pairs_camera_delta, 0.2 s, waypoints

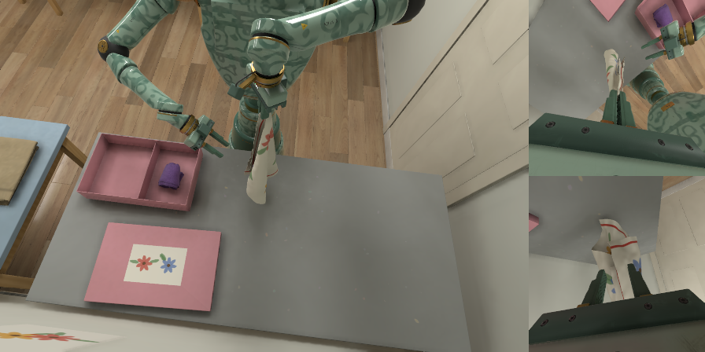R -147 -94 999, 73 53 42, 37 -84 41, 38. L -2 -161 723, -6 43 90, -46 -81 36, 3. Base. Camera 1112, 5 -42 -90

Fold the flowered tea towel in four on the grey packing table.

R: position x=+0 y=+0 z=+0 | L: position x=+0 y=+0 z=-1 rotation rx=+0.0 ry=-0.2 rz=-0.5 grip=+2 | base forward=+0 left=+0 turn_left=+0.0
